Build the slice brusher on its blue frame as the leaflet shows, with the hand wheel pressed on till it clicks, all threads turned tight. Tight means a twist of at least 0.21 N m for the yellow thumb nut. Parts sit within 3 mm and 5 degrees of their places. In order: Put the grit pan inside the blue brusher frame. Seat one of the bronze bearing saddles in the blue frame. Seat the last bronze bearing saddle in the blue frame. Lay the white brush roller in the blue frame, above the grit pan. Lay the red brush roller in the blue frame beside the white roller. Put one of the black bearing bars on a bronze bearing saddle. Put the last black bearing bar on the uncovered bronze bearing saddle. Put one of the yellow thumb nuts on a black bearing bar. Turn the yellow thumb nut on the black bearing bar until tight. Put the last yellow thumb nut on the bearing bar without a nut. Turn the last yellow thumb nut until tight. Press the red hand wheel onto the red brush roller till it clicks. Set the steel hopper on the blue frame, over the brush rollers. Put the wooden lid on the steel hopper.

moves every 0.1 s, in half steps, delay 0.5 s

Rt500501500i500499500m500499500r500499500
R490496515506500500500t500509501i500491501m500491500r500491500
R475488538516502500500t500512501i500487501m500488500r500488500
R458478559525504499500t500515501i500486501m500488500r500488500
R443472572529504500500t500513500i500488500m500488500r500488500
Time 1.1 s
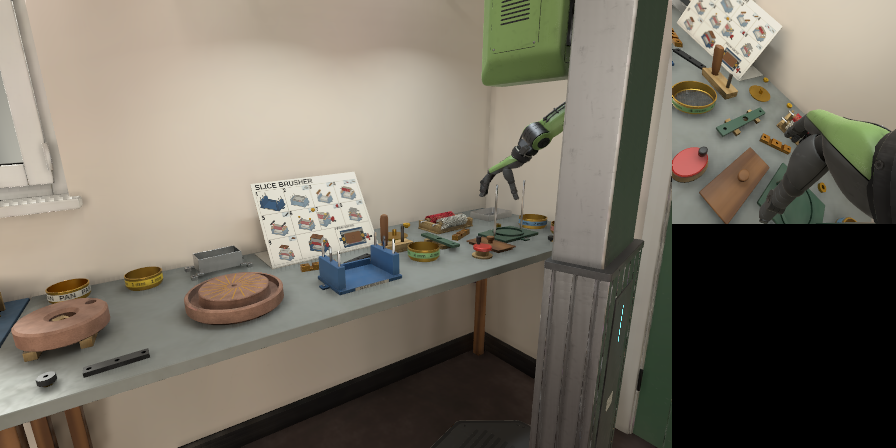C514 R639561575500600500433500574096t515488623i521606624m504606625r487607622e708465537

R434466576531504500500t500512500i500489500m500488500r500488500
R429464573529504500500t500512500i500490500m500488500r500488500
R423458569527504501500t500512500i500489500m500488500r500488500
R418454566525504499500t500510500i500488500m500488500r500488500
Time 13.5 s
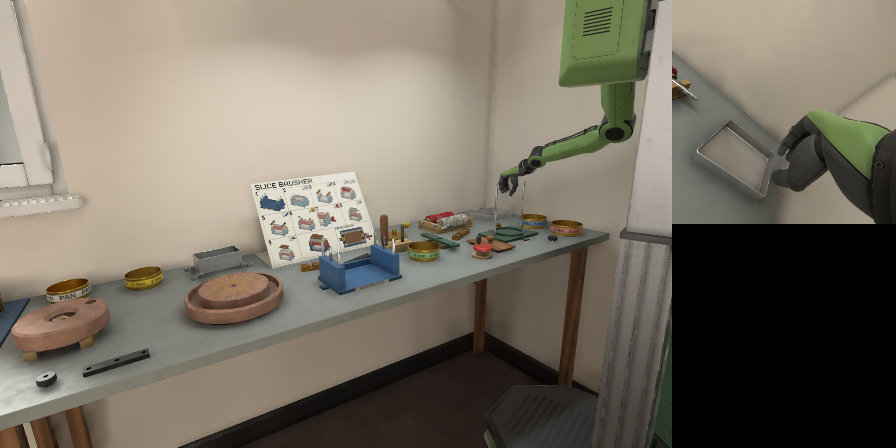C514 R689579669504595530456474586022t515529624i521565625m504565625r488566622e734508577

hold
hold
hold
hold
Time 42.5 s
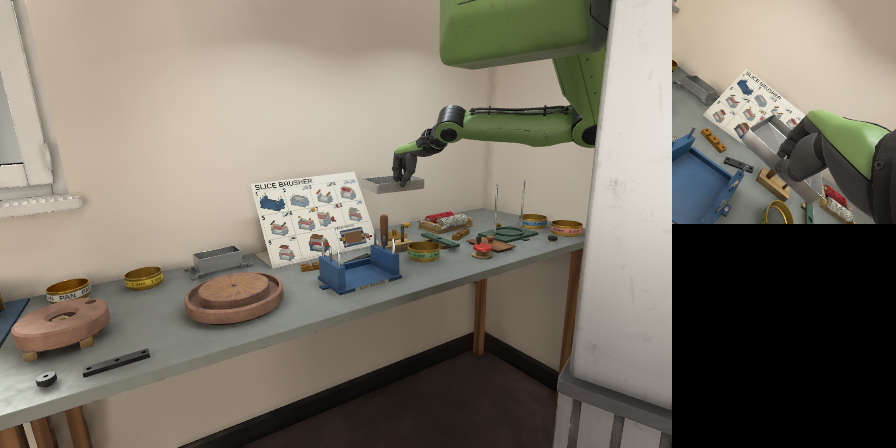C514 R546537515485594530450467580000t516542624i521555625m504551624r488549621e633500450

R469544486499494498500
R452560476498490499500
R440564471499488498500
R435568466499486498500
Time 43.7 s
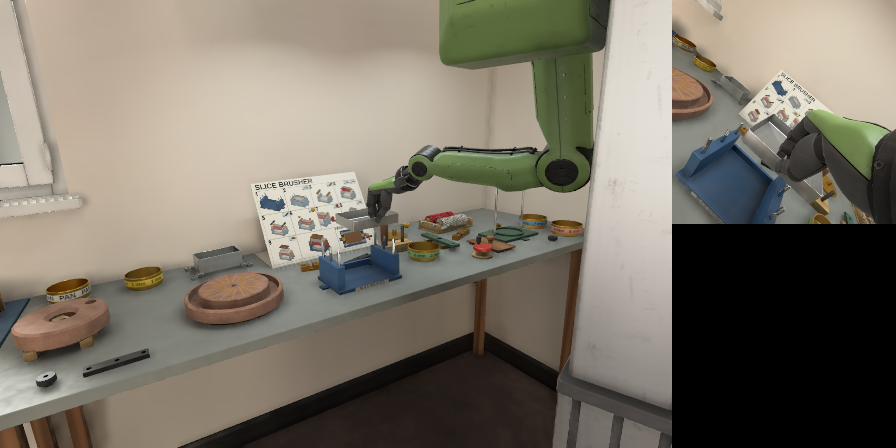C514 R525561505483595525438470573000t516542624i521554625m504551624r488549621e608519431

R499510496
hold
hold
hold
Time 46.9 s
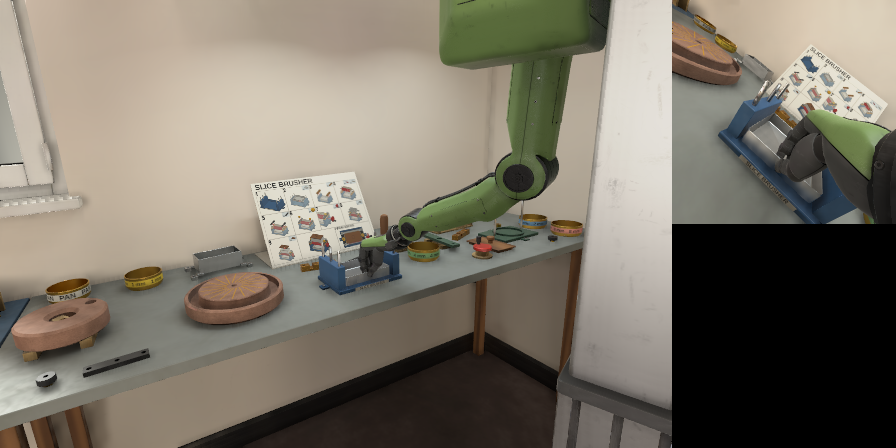C514 R520597503483596521436473572000t516542624i522554625m504551624r487549622e590522430

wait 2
Rt498519491i499485493m500490494r500498499
Rt500499500i500499500m500499500r500499500
Rt500499500i500501500m500502500r500502500
Rt500498500i499503500m501503500r500503500
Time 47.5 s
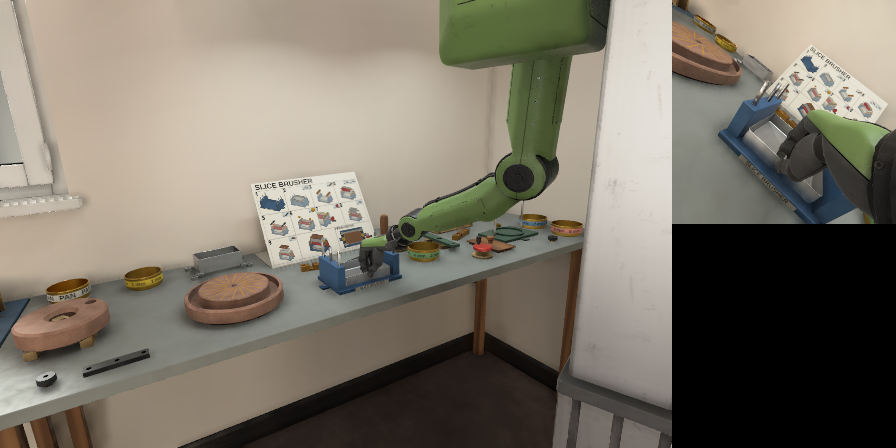C514 R520597502483596521436473572000t516542624i521554625m504551624r488549621e590522430

Rt499497500i500503500m500504500r500505500
Rt499492500i500507499m500509500r500512500
Rt499492500m501509500r500512500
Ri500504500
Rm500502501
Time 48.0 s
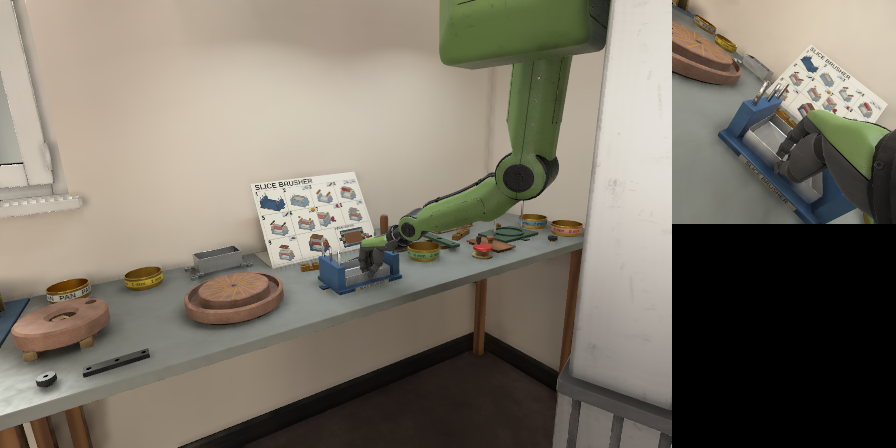C514 R520597502483596521436473572000t516539624i522556626m504553625r488550622e590522430

Rm500501501
hold
R500498500
R501490498
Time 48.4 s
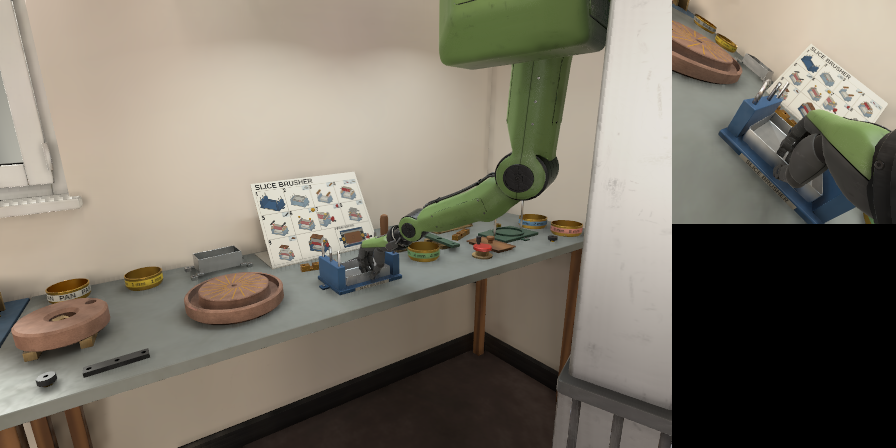C514 R520597502483596521436473572015t515532624i521563625m504562625r487562621e590522430

R504474493
R507454488498500501500
R509432481
R509416481
R507404488500502500500
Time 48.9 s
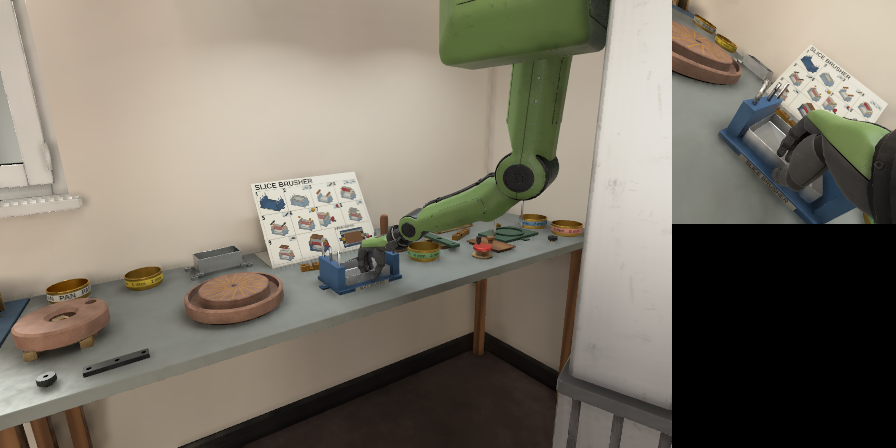C514 R520597502483596521436473572018t515530624i521563625m504563625r487564621e590522430

R496402501494506502500
R484408519488514503500
R476422527485520504500
R478440527485520504500
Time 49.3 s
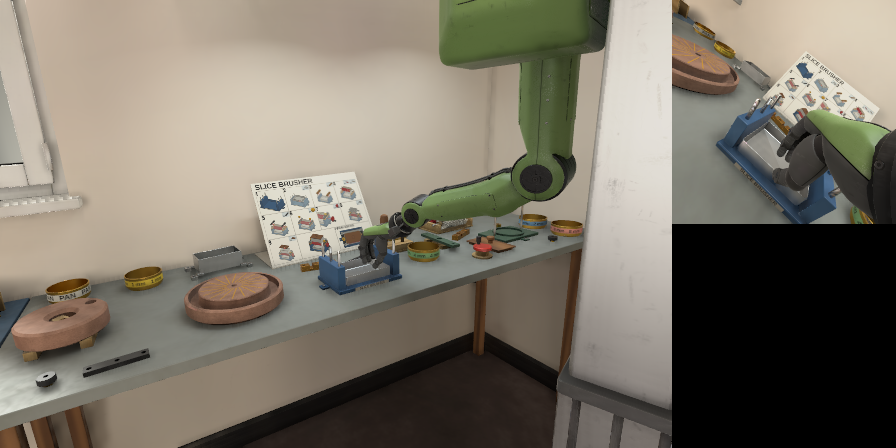C514 R522586500483596520436474572018t515530624i521563625m504563625r487564621e596522427

R486460518490514503500
R496480507496506501500
hold
R500500500
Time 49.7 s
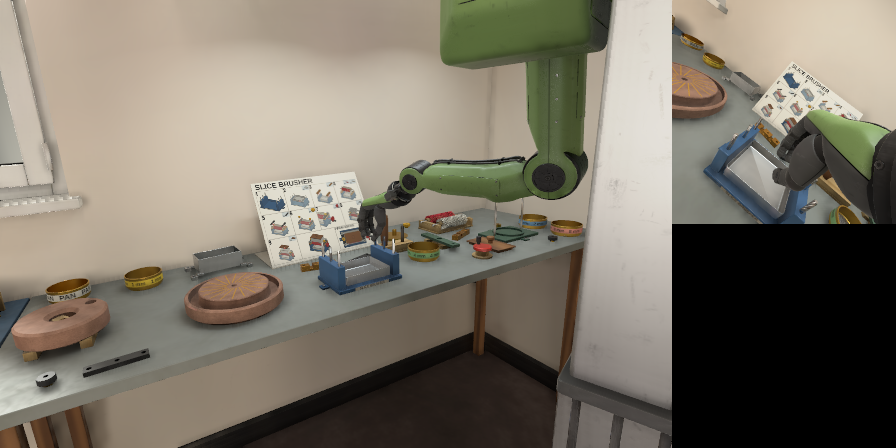C514 R520565501483597515443478579018t515530624i521563625m504563625r487564621e599521428

hold
Rt500499501i500502501
Rt499490502i500512502m500507501r500495498
Rt499475502i501525502m500521502r501482484
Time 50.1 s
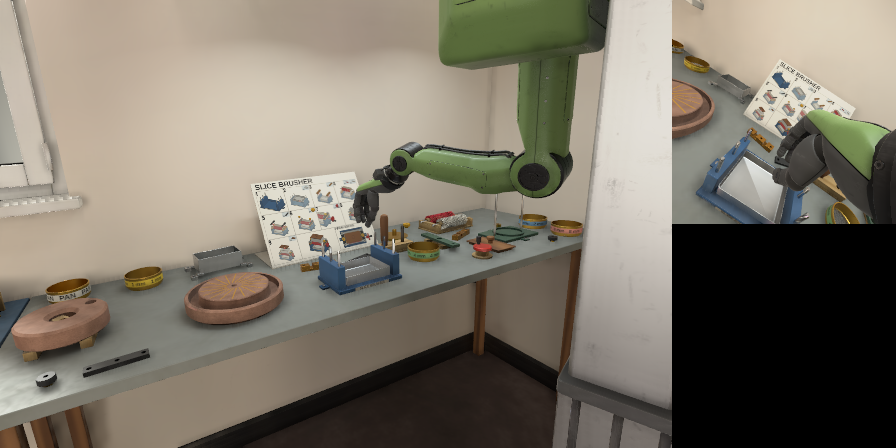C514 R518560504483598512448481583018t515530624i521563625m504563625r487564621e597521431

Rt500465500i502535499m501532502r502475465
Rt501468497i502527497m502533499r503482456
Ri501517496m502523497r501494466
Rr500502482
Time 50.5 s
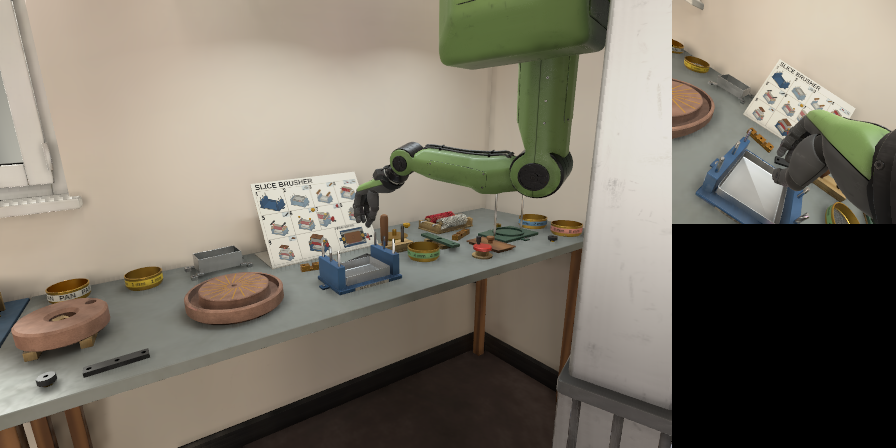C514 R518560504483598512448481583020t515529624i521565626m504564625r487564621e597521431

Rr500502492
Rm500501500r500501496
hold
hold
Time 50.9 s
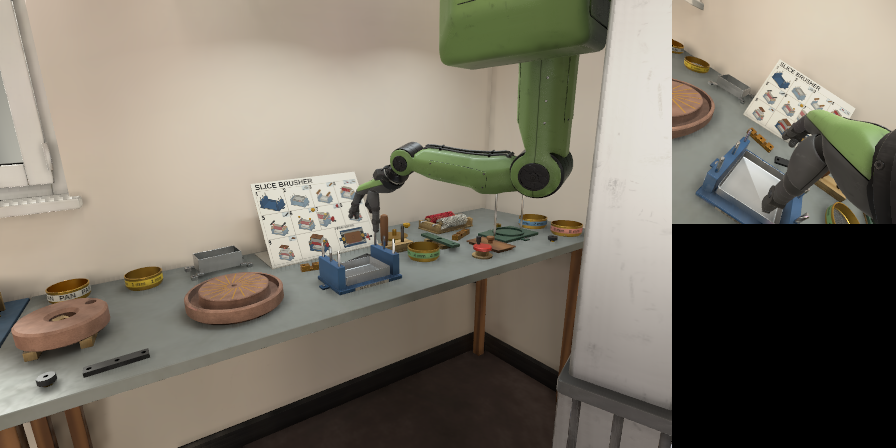C514 R518560504483598512448481583092t515493624i523600626m506599627r490538579e597521431

B506500499
B520500499
B536500499
B549500500
B556500500
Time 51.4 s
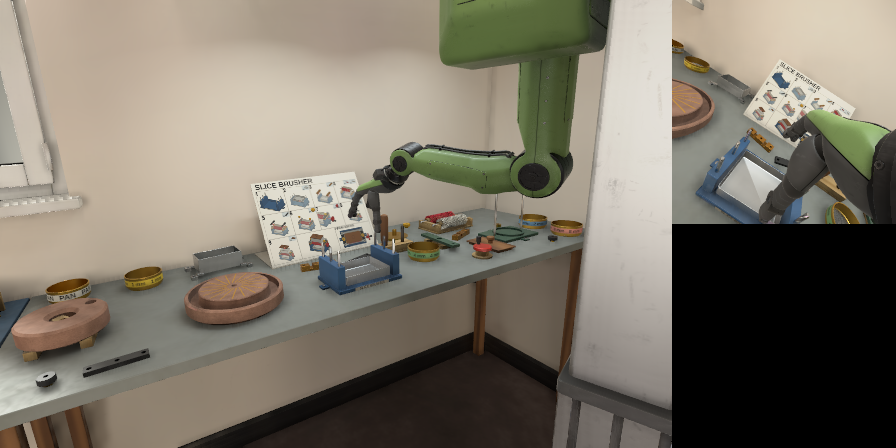C514 R518560504483598512448481583096t515488623i523603625m506606625r490540567e597521431

B558500499
B554500499
B543500499
B529500499
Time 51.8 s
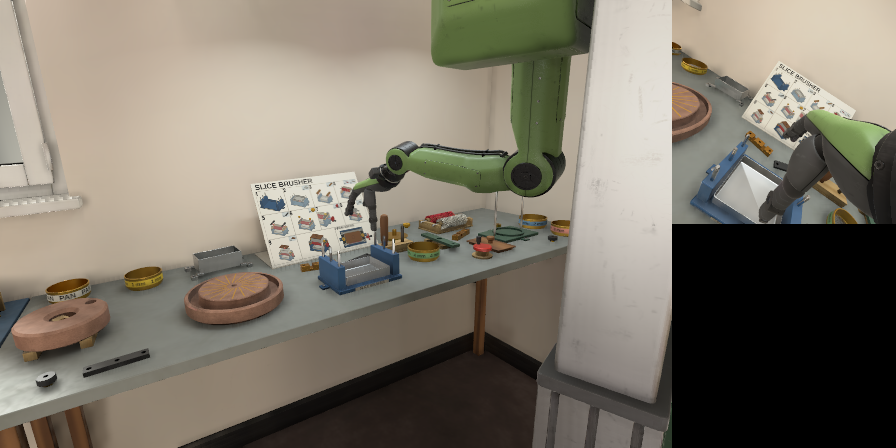C514 R514559508482598512448480583096t515488623i523603625m506606625r490540566e592521436

hold
hold
hold
hold
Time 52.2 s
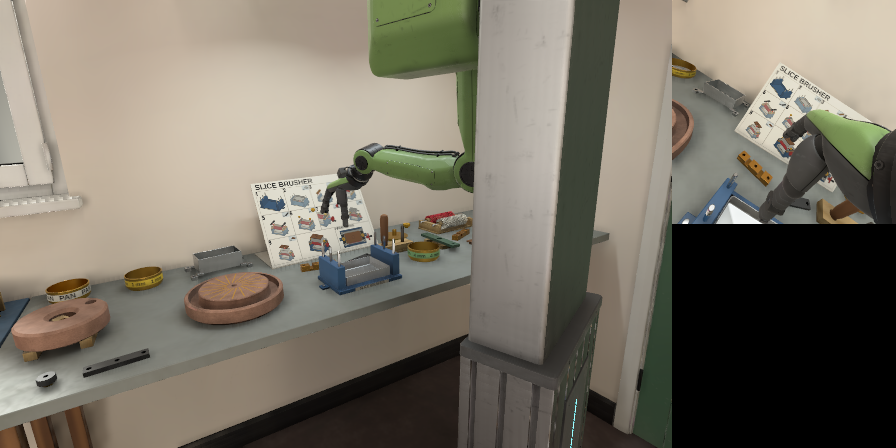C514 R496560525483598512448481583096t515488623i523603625m506606625r490540566e575521452

hold
hold
hold
hold
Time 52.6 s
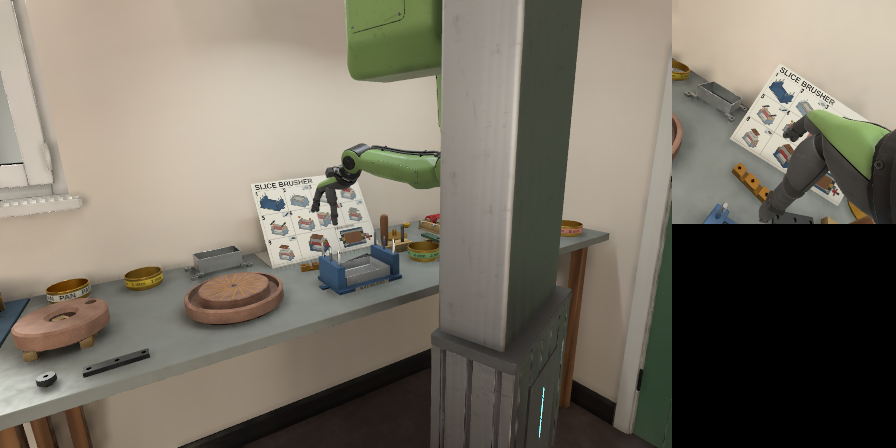C514 R491560530483598512448481584096t515488623i523603625m506606625r490540566e569521457

hold
hold
hold
hold
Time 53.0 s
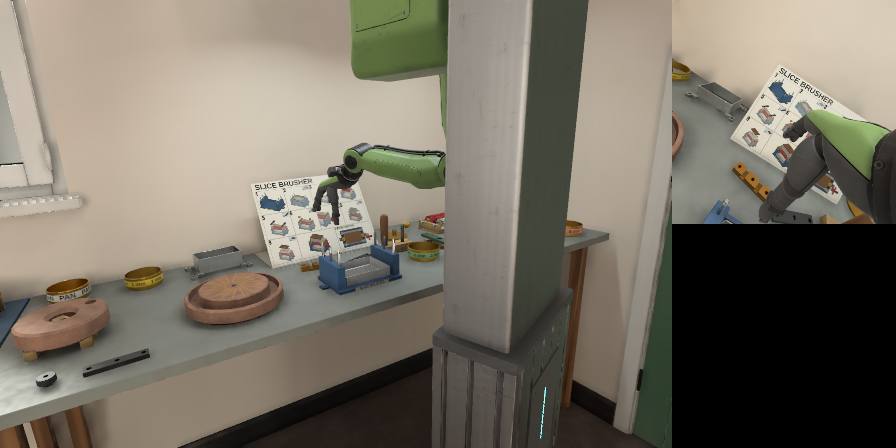C514 R491560530483598512448481584096t515488623i523603625m506606625r490540566e570521457

hold
hold
hold
hold
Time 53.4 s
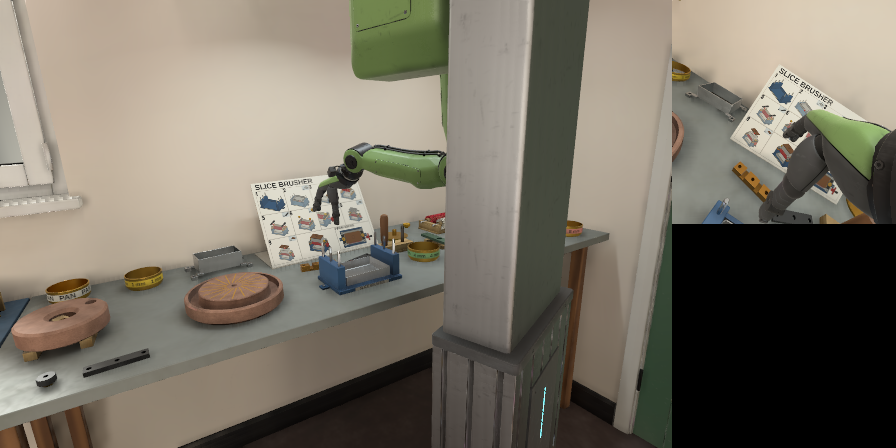C514 R491560529483598512448481583096t515488623i523603625m506606625r490540566e570521457

hold
R491526513494506502500t500511501i500495500m500493500
R483554528488512503500t500516501i500489500m500488500
R475578538483518505500t500515501m500488500
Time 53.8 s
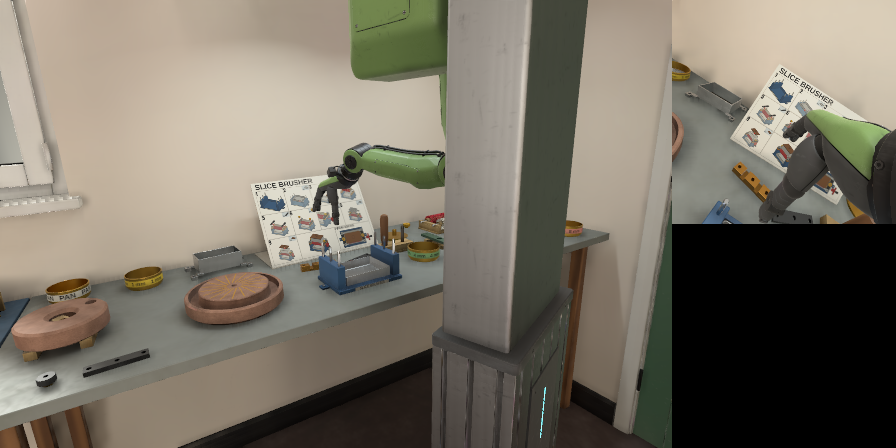C514 R491560530483598512448481583096t515488623i523603625m506606625r490540566e570521457

R474590540481520505500t500512500i501495498m500488500
R475594536479522506500t499514500i501492499m500488500
R476586527481520505500t500513500i500488500m500488500
R484566517485516504500t500505500i500487500m500488500
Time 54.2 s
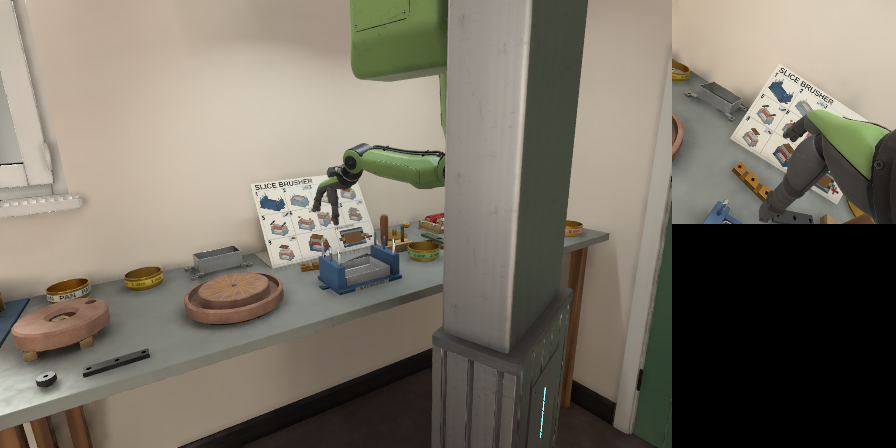C514 R491562530482598511450482584096t515491624i523601626m506605625r490540566e568521457

R490546509488512503500t500503500i500490500m500493500
R495526505492508502500t500502500i500495500m500495500
R499512502i500497500m500497500
Rt500502500i500498500
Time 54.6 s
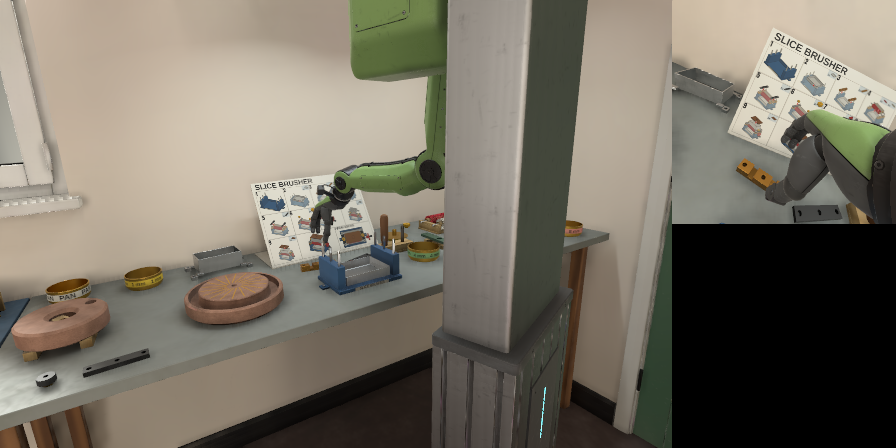C514 R485579538480598500462492592064t515510624i524590625m506588625r490540566e557521464

Rt501515497i499491499m500492498r500501498
Rt500505499i500497499m500497499r500500499
Rt500498500i500502500m500501500r500500501
Rr500500501
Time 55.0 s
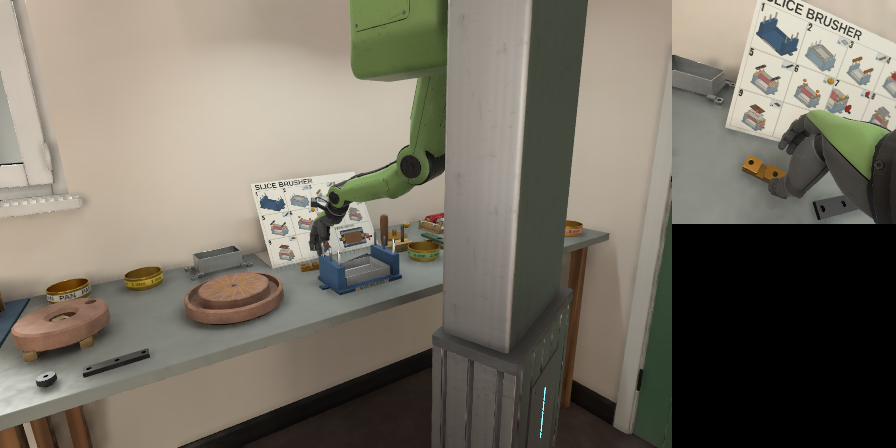C514 R482590540477597493471500596045t515517625i524576625m506577625r490540566e549519469

hold
hold
R498498501
hold
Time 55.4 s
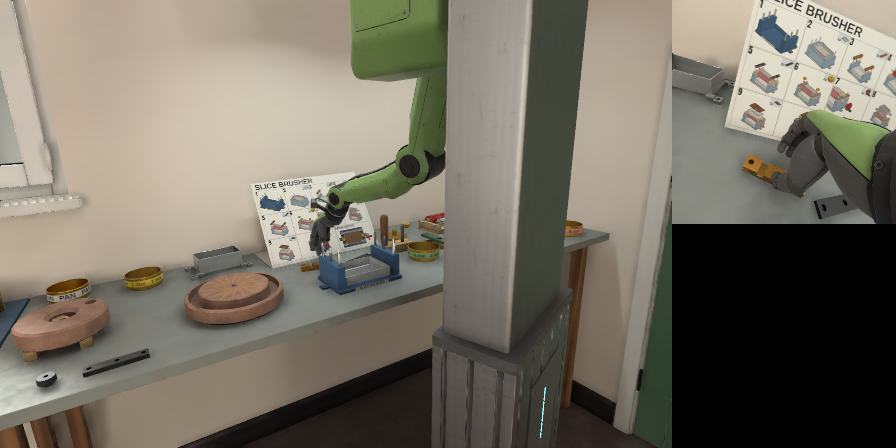C514 R482591540477597493472500596030t516526623i523570625m506571624r490540565e549519470

hold
hold
R499522502
R499544504501502502500
R499552504
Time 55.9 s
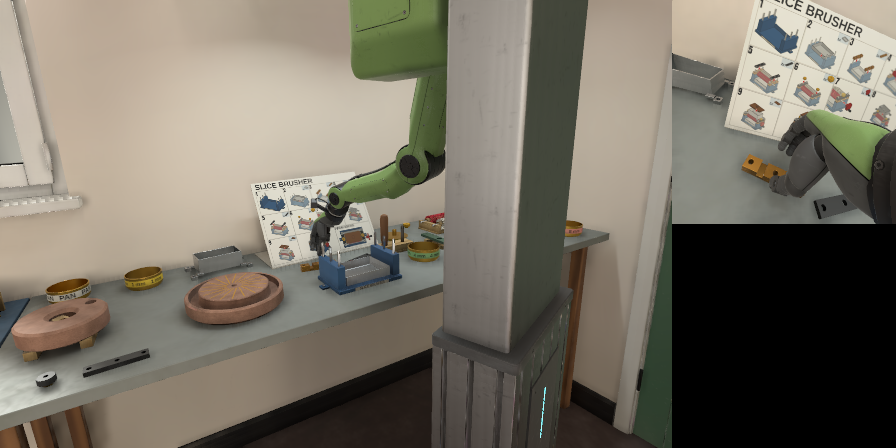C514 R482590540477597493472500596039t515520624i524574625m506574625r490540566e549519470

R501546502501500502500
R500536500500500500500
R502528499
hold
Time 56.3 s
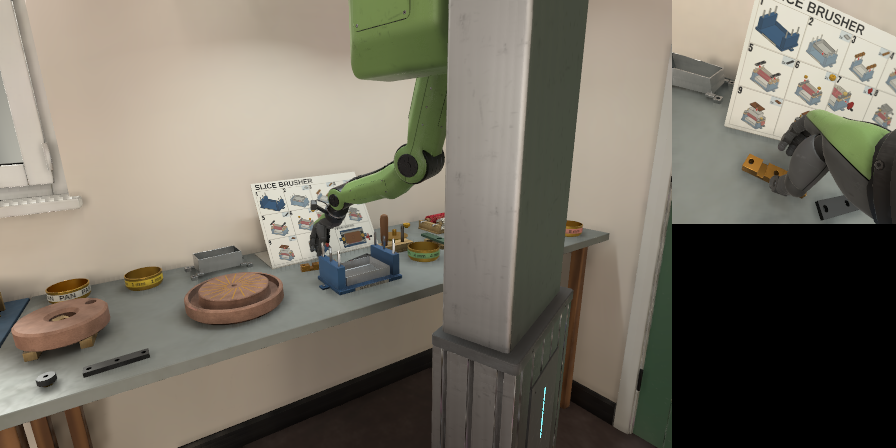C514 R482593540476597493471500596039t515520624i524574625m506574625r490540566e548518470

R502506499
Rm500501501
hold
Rt500504500i500496500m500498501
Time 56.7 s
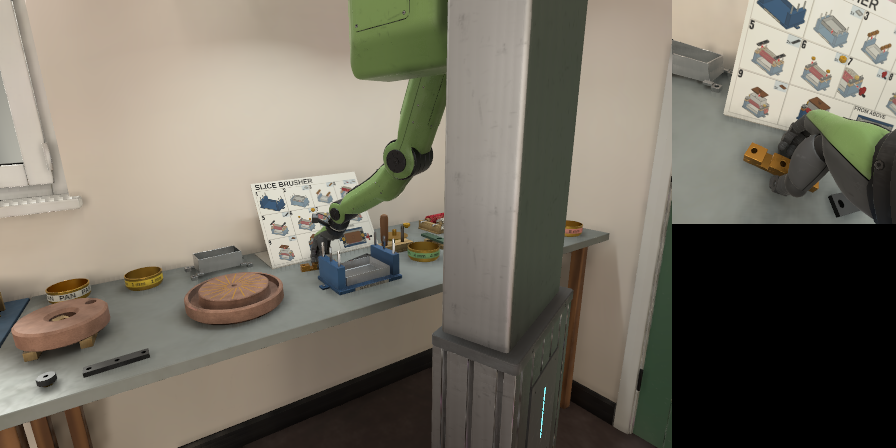C514 R482603541475597493472500596039t515520624i524574625m506574625r490540566e541515475

Rt500505500m500497501
Ri500496500m500496501
Rt500504500i500496500m500496500
Ri500496500m500495500
Rt500498500i500496500m500495500
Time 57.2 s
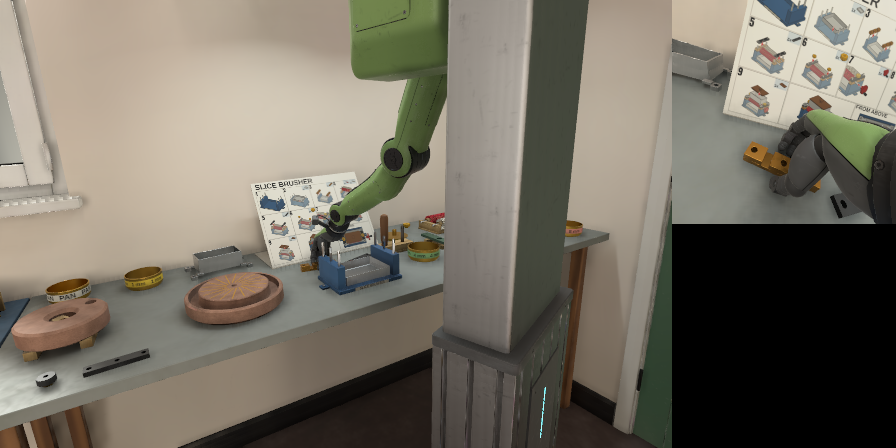C514 R482603541475597493472499596039t515519624i524574625m506573624r490540566e541515475

Ri500496500m499495500
Ri500496500m499495500
Ri500496500
Ri500496500m500496500
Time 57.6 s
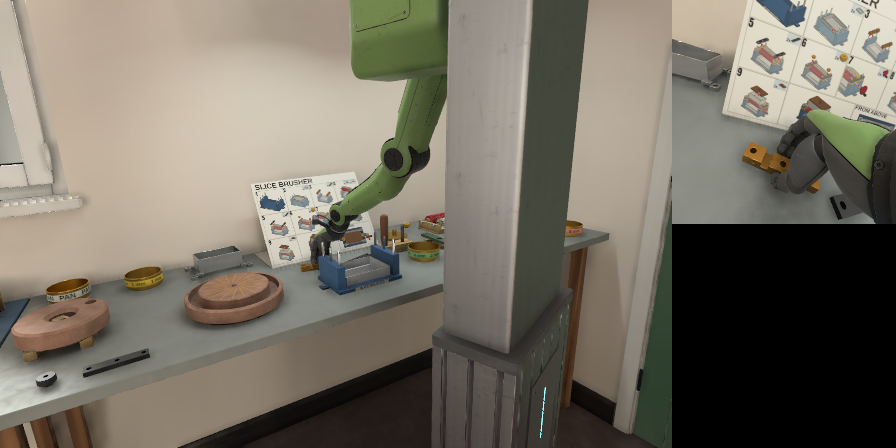C514 R482603541475597494472499596029t515525624i524568625m507570625r490540566e541515475

Ri500496500m500496500
Rm500496500
Ri500501500m500496500
Ri500501500m500496501
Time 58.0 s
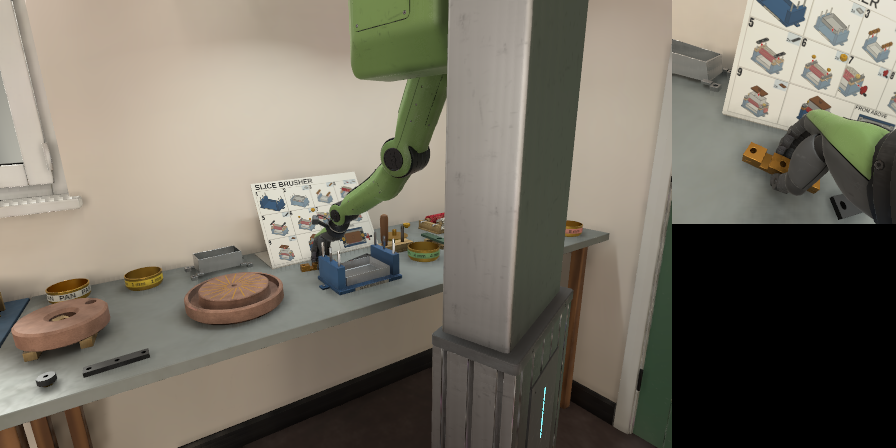C514 R482603541475597494472499596027t515522624i524563625m506566625r490540566e541515475

Rm500496500
Rm500496500
Rm500495500
Rt500507499i500497499m500498499
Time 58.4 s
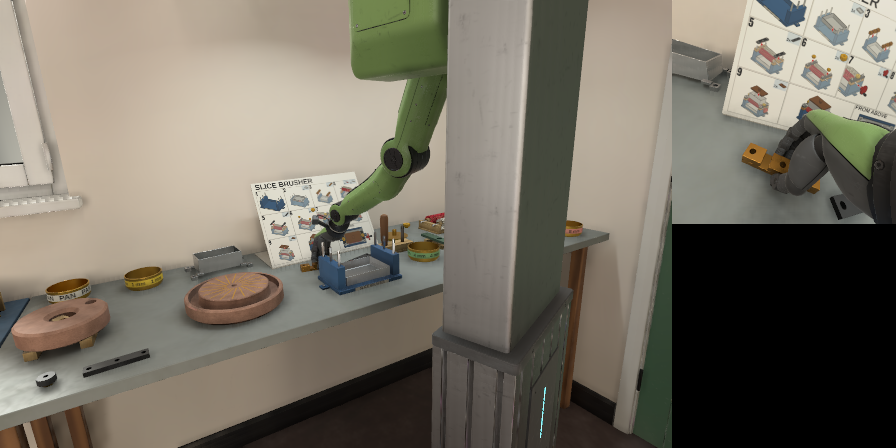C514 R482603541475597493472499596024t515522624i524560626m506563625r490540566e541515475

Rt501514498i499494498m499496498r500500497
Rt501519495i499491497m499493496
Rt501517496r500500497
Ri499491497m499491496r500500497
hold
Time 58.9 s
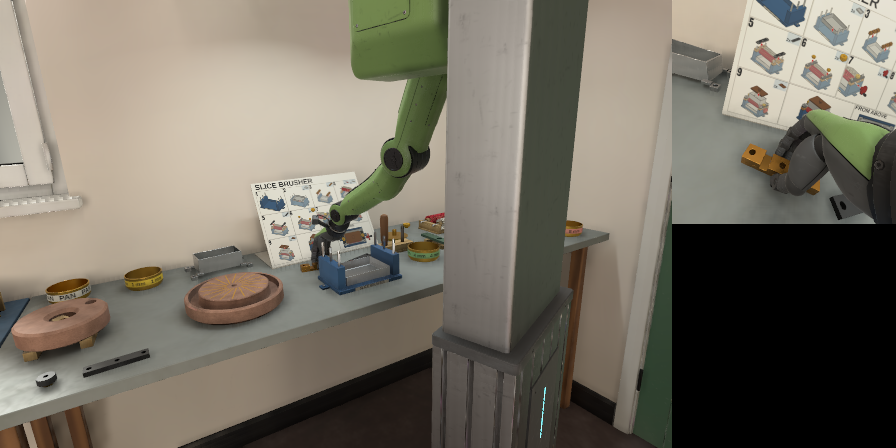C514 R482603541475597494472499596023t515522624i524561626m507559625r490540566e541515475

Rm500491497r500500497
hold
R503502495r500501497
R503486495
R501466498
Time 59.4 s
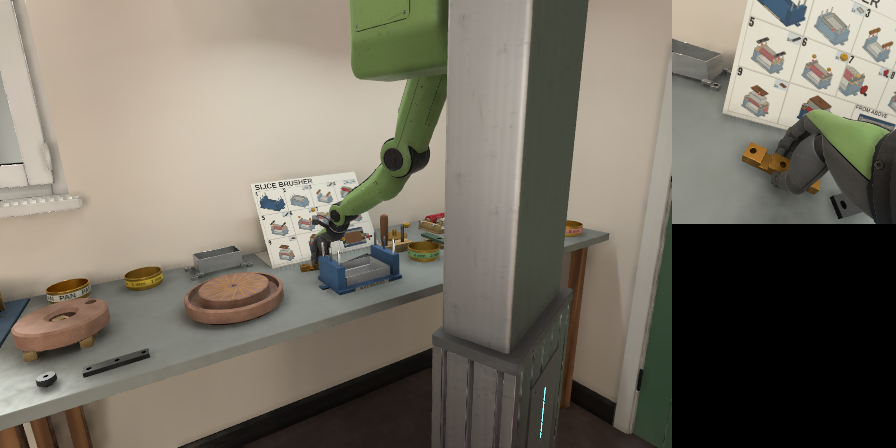C514 R482603541475597493472499596019t515525624i524559625m506559624r490541562e541515475

R494434508500502500500t501517496r500501498
R490410515502502499500
R488390518501502498500
R492380515501502498500
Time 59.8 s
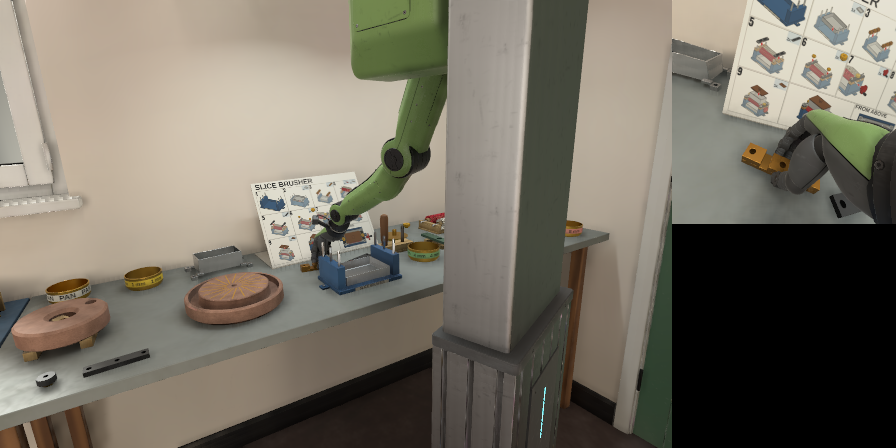C514 R482603541475597493472500596019t515525624i524559625m507559625r490541558e541515475

R503374510499508498500
R526380505495516497500
R556406508486534495500
R583438515480550495500
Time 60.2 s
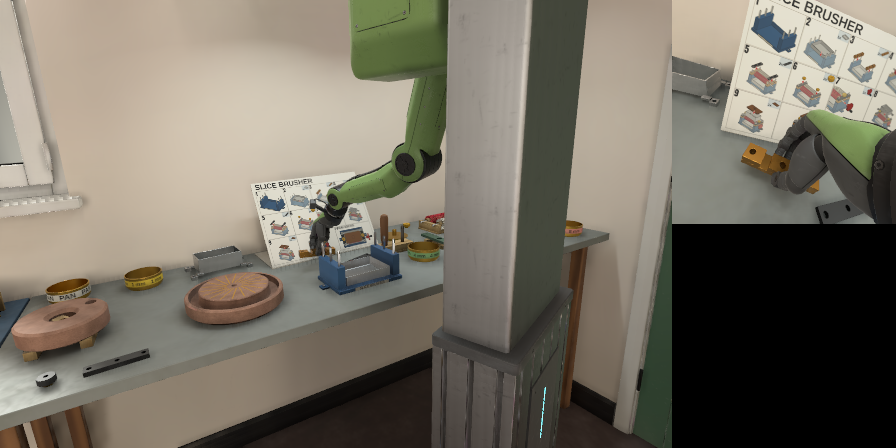C514 R481589543476597494473500596019t515525624i524559625m507559625r490542556e547518472

R595468522478558494500
R597484528481562493500t503517496i498493498r500501500
R596496532486564494500
R596500534490564492500
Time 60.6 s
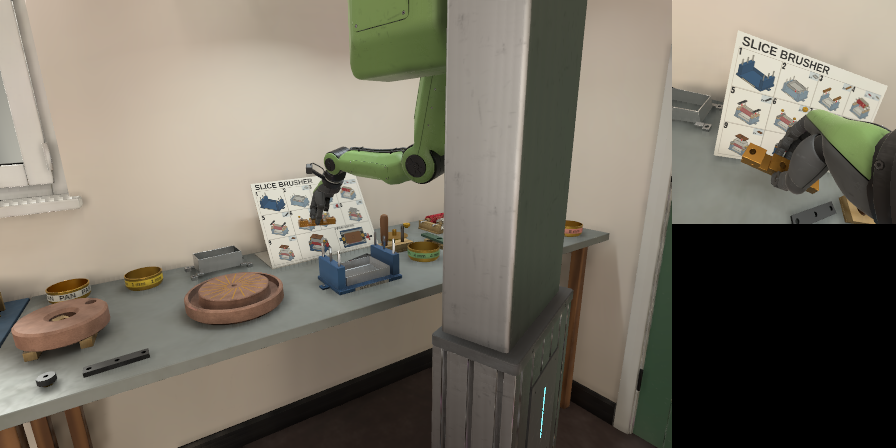C514 R486563545478597493486504599019t515525624i524559625m507559625r490542556e555518473

R601500535494564491500
R601498535498564492500
R603496534500564492500
R602492532504564491500
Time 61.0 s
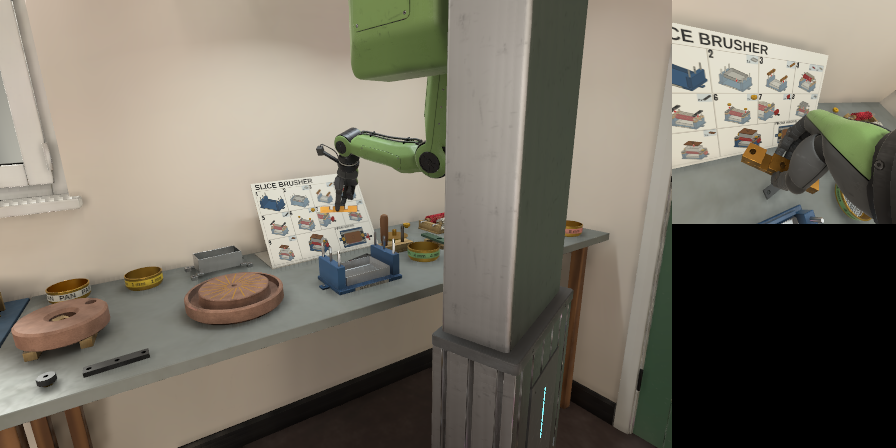C514 R504558549478597489523516596019t515525624i524559625m507559625r490543556e562516478

R603484530508564490500
R603480528509564489500
R602476524513562488500
R601472522515560488500
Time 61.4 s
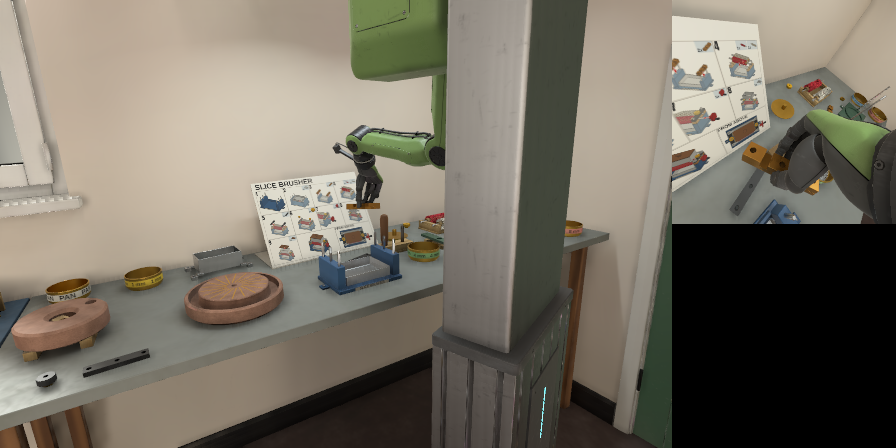C514 R527559557479598497568517571019t516525624i524560625m507559625r490543556e570511486

R596466517517558487500t500516496
R587464516517554487500
R571468510515544488500
R555474506512532491500
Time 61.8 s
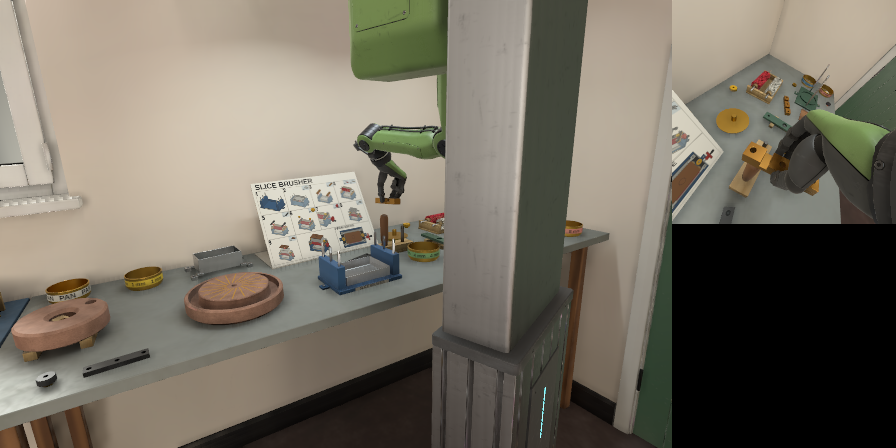C514 R548556563488599511594507534019t516525624i524560625m507559625r490543556e576506491

R532484502507518494500
hold
hold
hold
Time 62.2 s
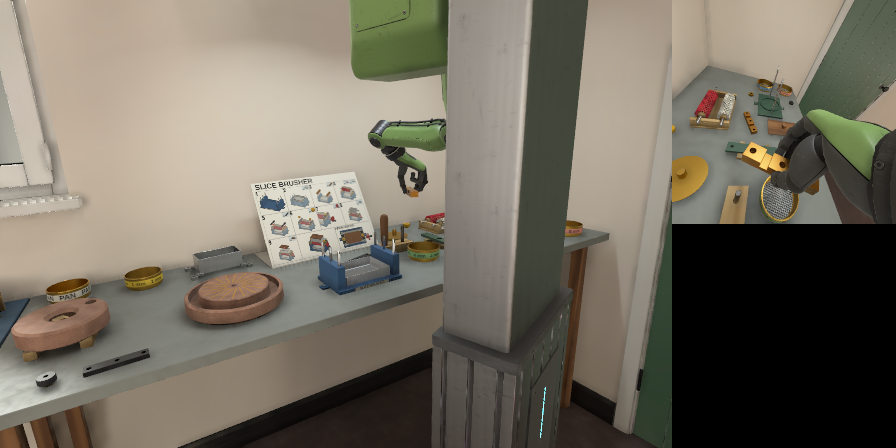C514 R565550567502597523600498501019t516525624i524559625m507559625r490543556e580502495

hold
B499500501
B494500507
B485500519
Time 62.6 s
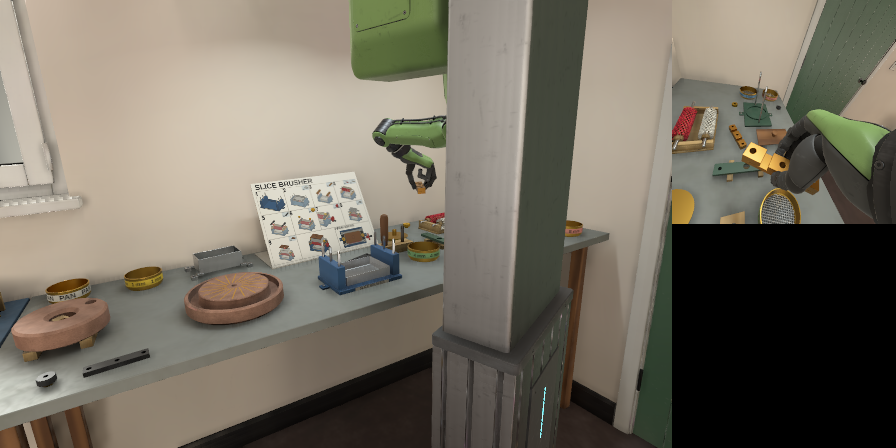C514 R571548568508596526599494489019t515525624i524559625m507559625r490543556e582500496

R499496496 B473499534
B462498548
R500494494 B452497559
B445497567
R499496498 B440496573
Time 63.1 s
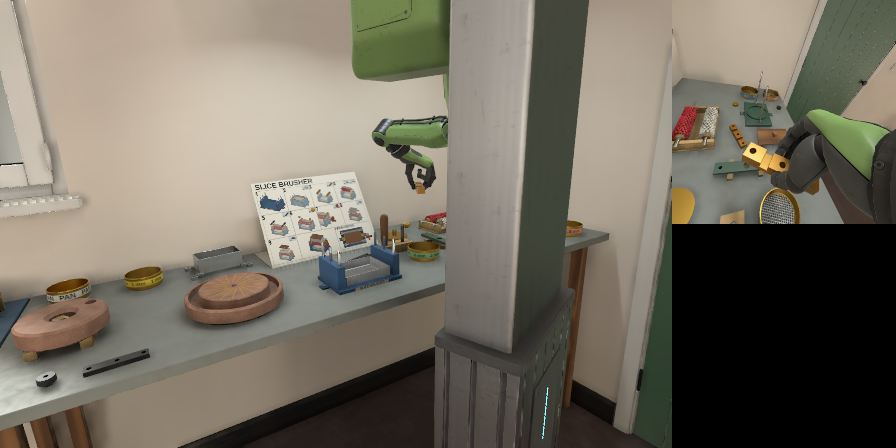C514 R569548567508596526599494492019t515525624i524559625m507559625r490543556e582500495

B437496577
B436495578
B438496576
B443496571
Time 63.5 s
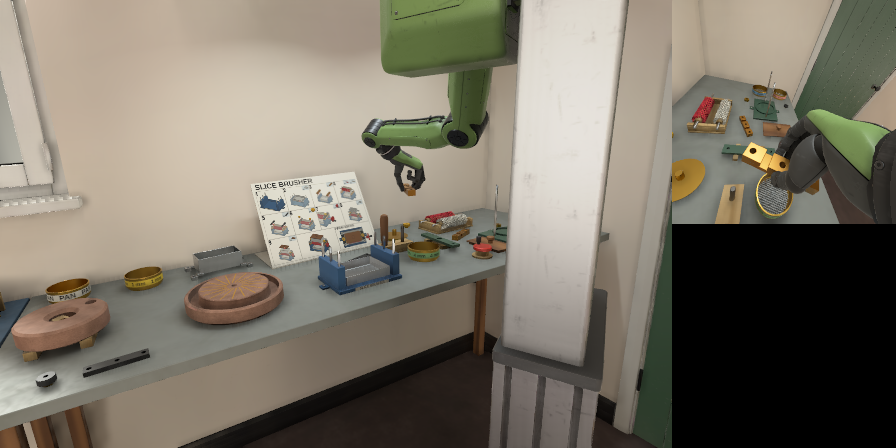C514 R556548557503596527600494508019t515525624i524559625m507559625r490543556e581500489

R498500501 B448497563
B456497554
B466498541
R498500501 B477499528
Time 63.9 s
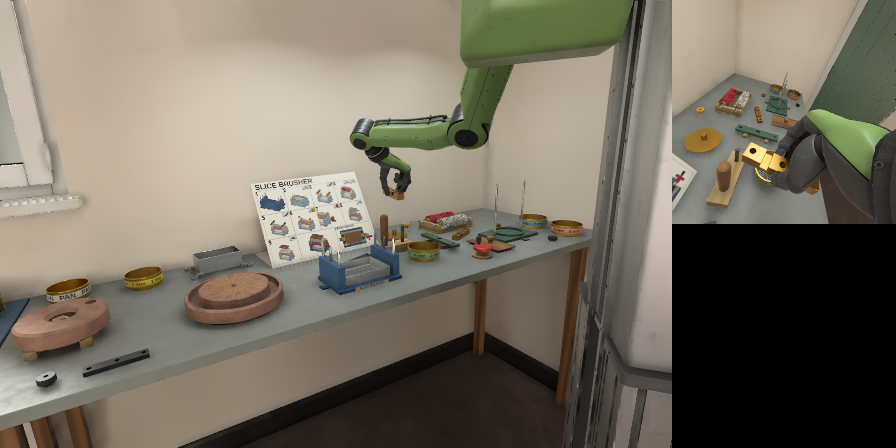C514 R542547540497596527595495530019t515525624i524559625m507559625r490543556e581500480

B489499512
hold
R496500501
hold
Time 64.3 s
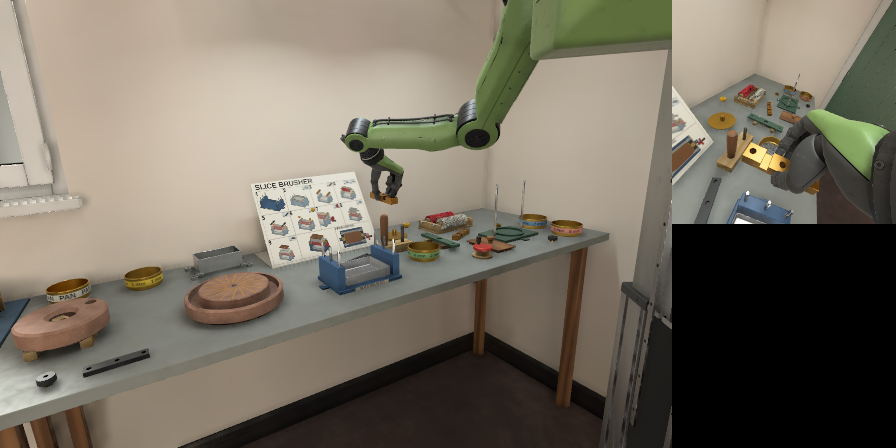C514 R534547528493596527590495544019t515525624i524559625m507559625r490543556e582500474

hold
hold
hold
hold
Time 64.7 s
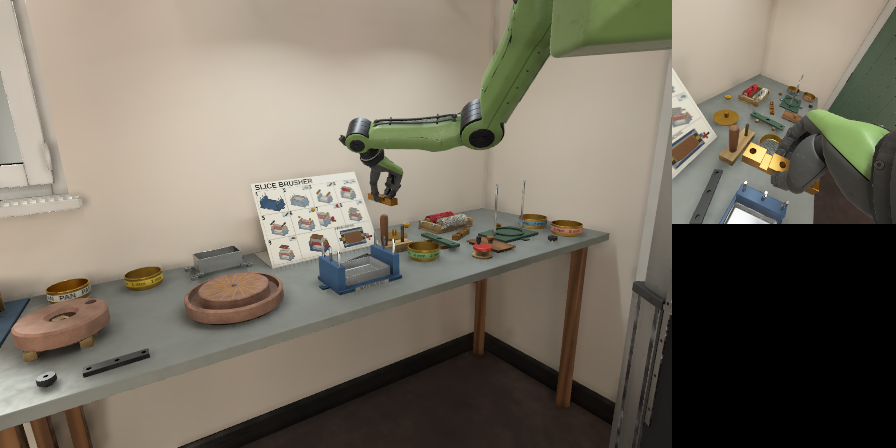C514 R534548525492596527588494547019t515525624i524559625m507559625r490543556e583500472

hold
R499500498
R501508498e500512500
R501524498e500528500
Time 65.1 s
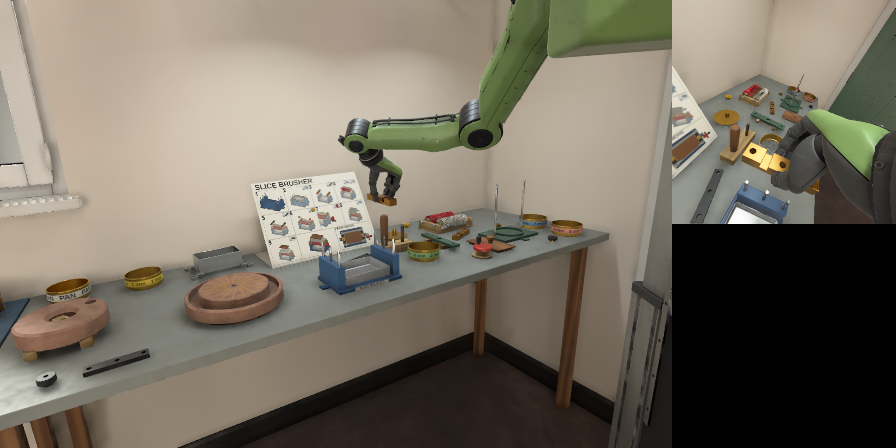C514 R533548525492596527588494547019t515525624i524559625m507559625r490543556e583500472

R499542498e500540500
R498552501e499546498
R498550501e499546498
R499544498e500546500
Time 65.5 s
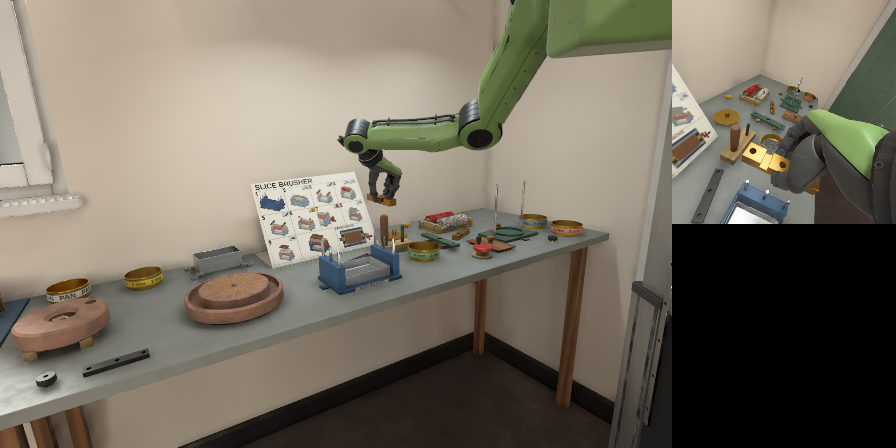C514 R533548525492596527588494547019t515525624i524559625m507559625r490543556e583501472

R499542498e500546500
R499544498e500546500
R499542498e498546501
R498530499e499540502
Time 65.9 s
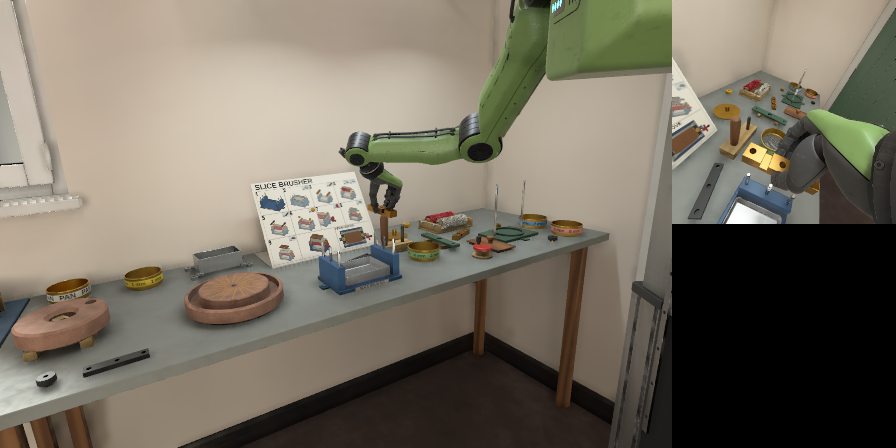C514 R533559525492596526588495547019t515525624i524559625m507559625r490543556e583510472

Re499522502
hold
hold
hold
